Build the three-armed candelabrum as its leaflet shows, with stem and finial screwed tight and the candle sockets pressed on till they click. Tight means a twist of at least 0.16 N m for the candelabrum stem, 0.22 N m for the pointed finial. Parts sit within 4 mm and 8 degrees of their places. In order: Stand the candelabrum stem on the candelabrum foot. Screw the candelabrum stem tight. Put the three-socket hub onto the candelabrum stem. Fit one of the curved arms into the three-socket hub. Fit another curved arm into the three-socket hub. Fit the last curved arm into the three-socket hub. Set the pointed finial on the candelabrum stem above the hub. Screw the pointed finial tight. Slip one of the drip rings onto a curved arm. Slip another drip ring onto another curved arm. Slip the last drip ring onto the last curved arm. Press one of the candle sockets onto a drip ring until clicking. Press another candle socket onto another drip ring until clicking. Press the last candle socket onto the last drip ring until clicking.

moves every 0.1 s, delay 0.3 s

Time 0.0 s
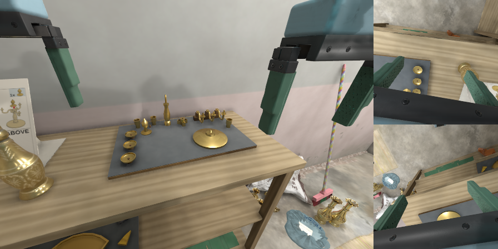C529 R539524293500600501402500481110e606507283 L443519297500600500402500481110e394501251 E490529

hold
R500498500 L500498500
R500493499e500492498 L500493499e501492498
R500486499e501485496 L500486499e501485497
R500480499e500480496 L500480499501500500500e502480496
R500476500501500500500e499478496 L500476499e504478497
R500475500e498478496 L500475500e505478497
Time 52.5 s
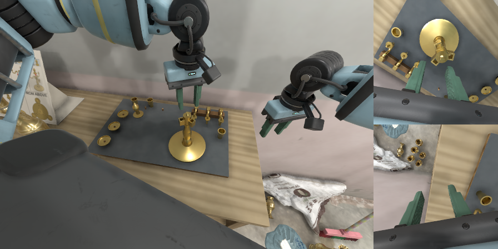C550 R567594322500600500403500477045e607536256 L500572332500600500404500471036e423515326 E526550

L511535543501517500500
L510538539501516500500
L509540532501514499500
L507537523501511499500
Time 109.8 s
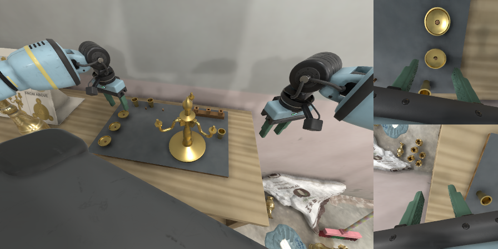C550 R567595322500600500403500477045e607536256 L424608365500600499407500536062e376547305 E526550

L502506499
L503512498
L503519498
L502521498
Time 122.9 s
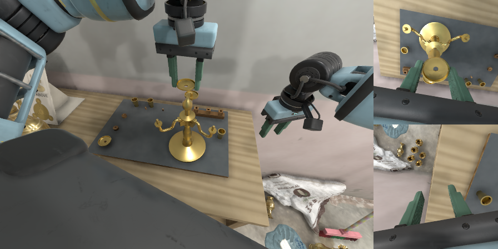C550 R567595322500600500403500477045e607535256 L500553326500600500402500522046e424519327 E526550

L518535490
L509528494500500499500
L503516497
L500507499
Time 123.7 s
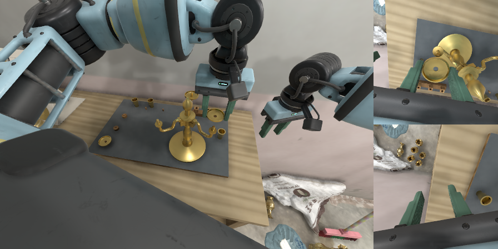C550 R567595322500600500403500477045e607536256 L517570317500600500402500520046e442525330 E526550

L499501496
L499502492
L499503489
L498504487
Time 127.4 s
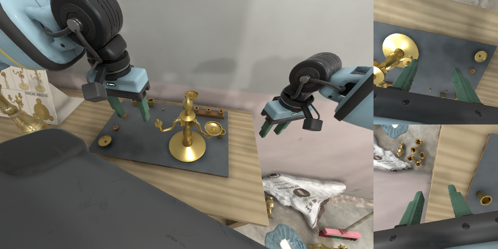C550 R567595322500600500403500477045e607536256 L458572317500600500402500521062e380535309 E526550

L457525512
L459528512
L463533511
L467538510e486507472
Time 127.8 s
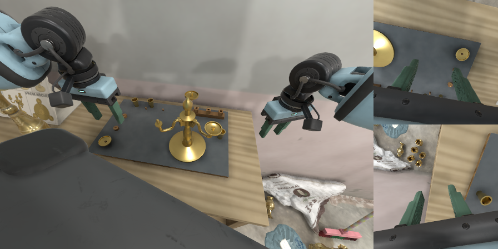C550 R567595322500600500403500477045e607536256 L437580322500600500402500521062e366542292 E526550

L474540509e490506480
L483540506e494505489
L490533504
L495522502
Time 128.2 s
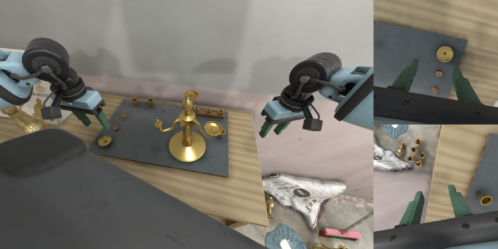C550 R567595322500600500403500477045e607536256 L421595326500600500402500520062e360544279 E526550

L499511500
hold
hold
L500500500
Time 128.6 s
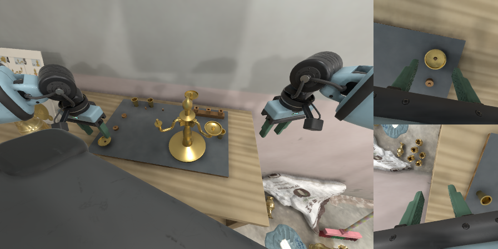C550 R567595322500600500403500477045e607535256 L417607328500600500402500521062e359545278 E526550

hold
L500503500
L500508500
L500515501
L501522501
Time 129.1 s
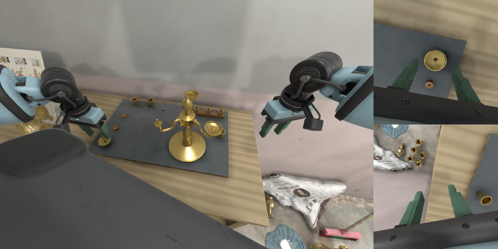C550 R567595322500600500403500477045e607535256 L417608328500600500402500521062e359545278 E526550

L501521501
L500514500
L500507500
L500502500
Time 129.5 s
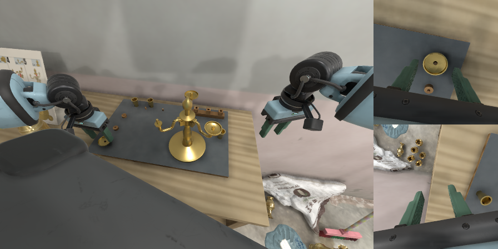C550 R567595322500600500403500477045e607535256 L418616328499600500402500521062e360545280 E526550

hold
L500500500500500499473
L500500500
hold
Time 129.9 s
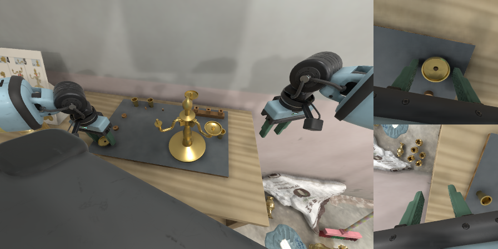C550 R567595322500600500403500477045e607535256 L418619328500600500402500521062e360545281 E526550

hold
hold
hold
L500497500
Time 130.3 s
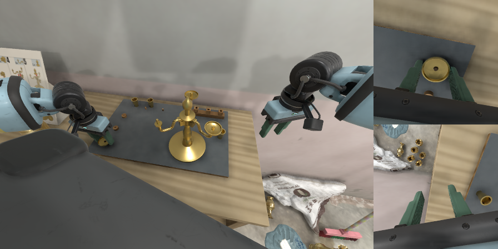C550 R567595322500600500403500477045e607535256 L418619328500600500402500521047e360545280 E526550

L501492500
L506483501
L512474501
L521466503
L529462504
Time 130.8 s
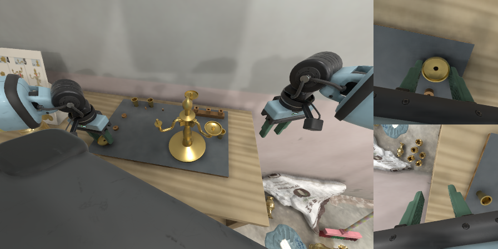C550 R567595322500600500403500477045e607535256 L418616328500600500402500520047e360545280 E526550

L534462503
L536463502
L538464502e523491536
L539464501e527487536
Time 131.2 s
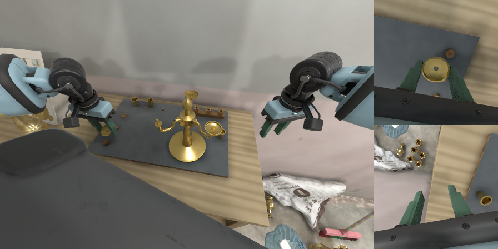C550 R567595322500600500403500477045e607535256 L428601329500600500402500520047e363544286 E526550

L539466500e529485534
L540467498
L541468497500500500500
L542470495
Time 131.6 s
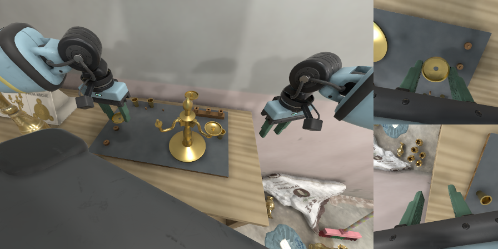C550 R567595322500600500403500477045e607536256 L445586330500600500402500520047e372541301 E526550

L543473492
L542478489e538481522
L537489488e534485518
L530500488e527492513
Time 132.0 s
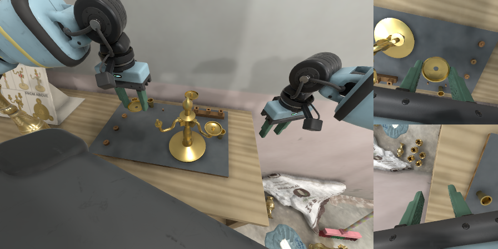C550 R567595322500600500403500477045e607536256 L463572329500600500402500520047e387534314 E526550

L518507491e516499508
L508507496e506500503
L502505499
hold
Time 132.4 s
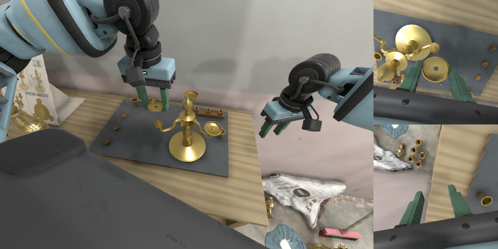C550 R567595322500600500403500477045e607536256 L478569324500600500402500520047e402528323 E526550

hold
hold
L498501496
L497503492
L497504489
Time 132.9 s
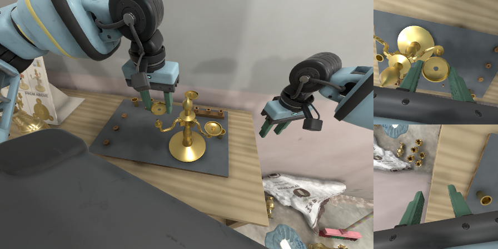C550 R567595322500600500403500477045e607536256 L479570323500600500402500520047e403528323 E526550

L497505487
L497506491
L499506496
L500507499
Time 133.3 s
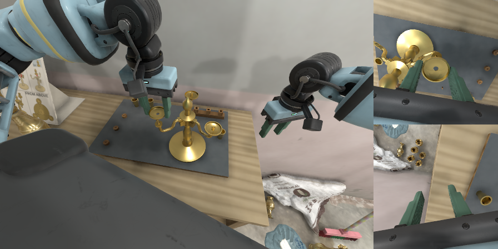C550 R567595322500600500403500477045e607536256 L478571319500600501402500520047e402529323 E526550

L500509500
L500510500
L501509500
L501507500
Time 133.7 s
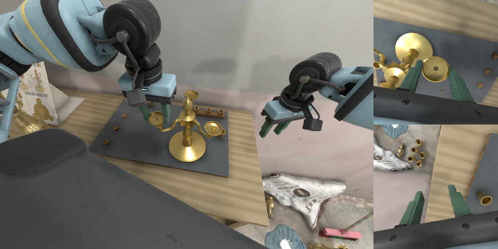C550 R567595322500600500403500477045e607536256 L478575318500600500402500520047e402530323 E526550

L500505500
L500503500
hold
hold
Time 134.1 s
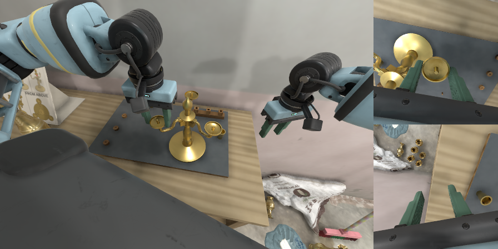C550 R567595322500600500403500477045e607536256 L478578318500600500402500520047e402532323 E526550

L500500500
hold
hold
hold
L500500500
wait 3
L500500500500500500511
hold
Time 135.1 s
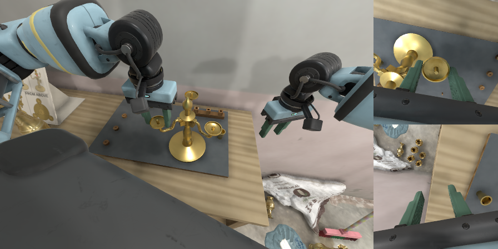C550 R567595322500600500403500477045e607536256 L478578318500600500402500520047e401532323 E526550

hold
hold
L500499500
L499494501
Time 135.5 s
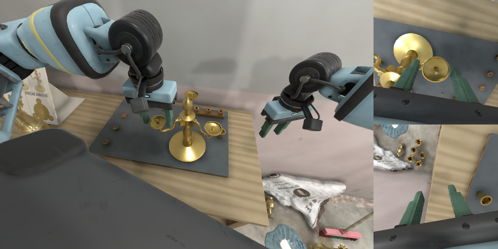C550 R567595322500600500403500477045e607536256 L478578318500600500402500520058e402532323 E526550

L498488505
L495482516
L491482527
L486491540
L483502549500500500487
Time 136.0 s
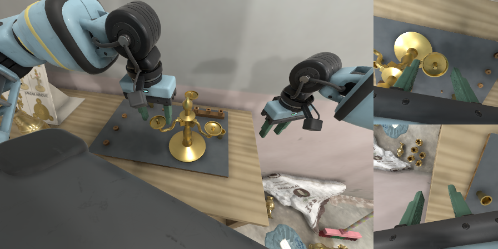C550 R567595322500600500403500477045e607536256 L477575319500600500402500520058e401531323 E526550

L482511551
L481517551e495507498
L482521550
L482523549
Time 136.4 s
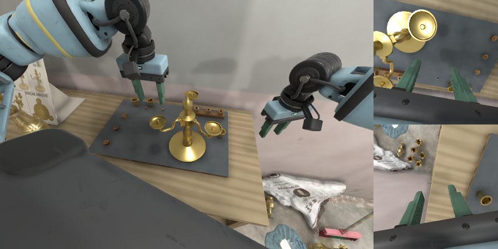C550 R567595322500600500403500477045e607536256 L471572337501600500402501520047e398532321 E526550

L482527548
L483529546
L484532544
L485534541
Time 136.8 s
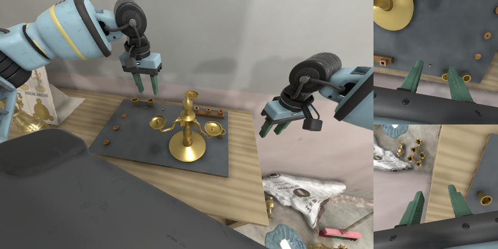C550 R567595322500600500403500477045e607536256 L463581359500600499402501520045e396536321 E526550

L487537535
L491536526
L495528516
L498517507e504503502
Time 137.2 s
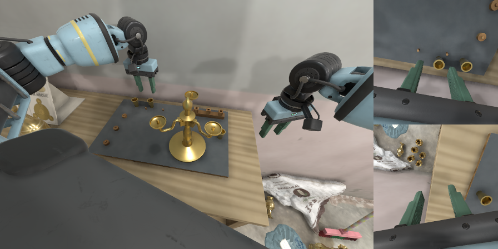C550 R567595322500600500403500477045e607536256 L455597378500600499402501520045e401543324 E526550

L499508502
hold
hold
hold
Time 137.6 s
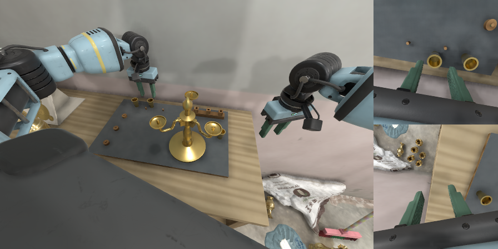C550 R567595322500600500403500477045e607536256 L453605383500600500402500520045e403545325 E526550

L501505500500502500500
L502511499500504500500
L502518499500505500500
L502521499500504500500
L501517499500502500500
